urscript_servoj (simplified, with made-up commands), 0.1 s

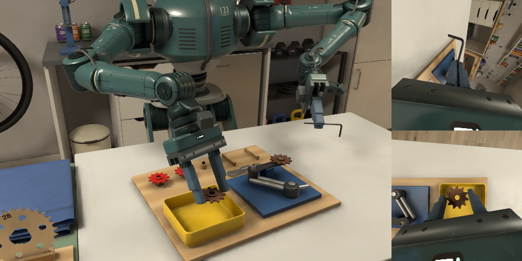R joints 76 34 -75 71 -111 64 16, 664 -188 892, 46 18 -87, 36 -93 0, 50. L joints 104 57 -126 126 9 -40 4, 515 160 926, 80 -35 -49, 45 -19 87, 3. Torso joints 346. Base. Camera 1187 -393 1271, -87 29 -41, 32 95 -1
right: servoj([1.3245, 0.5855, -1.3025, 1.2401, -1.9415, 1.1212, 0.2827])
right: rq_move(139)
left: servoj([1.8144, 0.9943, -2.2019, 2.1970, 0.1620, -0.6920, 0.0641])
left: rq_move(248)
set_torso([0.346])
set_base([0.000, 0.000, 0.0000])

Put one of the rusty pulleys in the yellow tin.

right: servoj([1.3063, 0.5760, -1.3120, 1.2028, -1.9816, 1.0975, 0.3431])
right: rq_move(161)
left: rq_move(254)
